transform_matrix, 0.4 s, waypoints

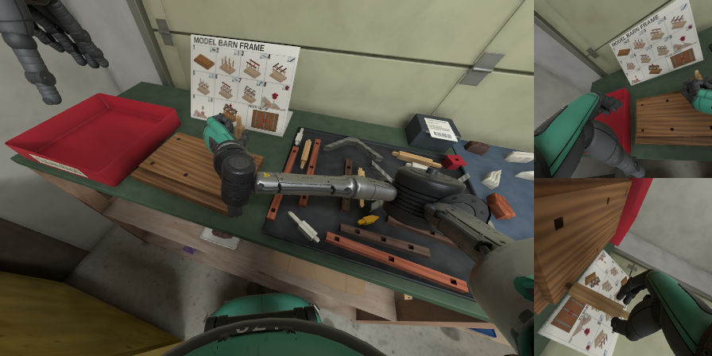R 518 36 157, 87 -42 -26, 44 90 0, 29, tips 15 25 124, 23 69 126, 6 69 125, -10 40 66, -22 39 60. L 435 241 331, 0 0 -100, -100 0 0, 96, tips 15 12 123, 21 -106 124, 4 -106 125, -13 -107 122, -28 -104 102. Base. Camera 138 -7 442, 62 -6 -78, -8 -100 1
right matrix: -0.234 0.436 0.869 0.518 0.113 0.900 -0.421 0.036 -0.966 0.000 -0.260 0.157; gripper: 0.029; thumb: 0.015 0.025 0.124; index: 0.023 0.069 0.126; middle: 0.006 0.069 0.125; ring: -0.010 0.040 0.066; little: -0.022 0.039 0.060
left matrix: 0.001 -1.000 0.000 0.435 -1.000 -0.001 -0.001 0.241 0.001 0.000 -1.000 0.331; gripper: 0.096; thumb: 0.015 0.012 0.123; index: 0.021 -0.106 0.124; middle: 0.004 -0.106 0.125; ring: -0.013 -0.107 0.122; little: -0.028 -0.104 0.102
base: 0.000 0.000 0.000

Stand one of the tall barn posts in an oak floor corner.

right matrix: -0.231 0.436 0.870 0.518 0.115 0.900 -0.421 0.036 -0.966 0.002 -0.258 0.159; gripper: 0.016; thumb: 0.016 0.035 0.125; index: 0.021 0.063 0.126; middle: 0.004 0.063 0.126; ring: -0.011 0.041 0.066; little: -0.021 0.039 0.061
left matrix: 0.001 -1.000 0.000 0.435 -1.000 -0.001 0.000 0.241 0.000 0.000 -1.000 0.331
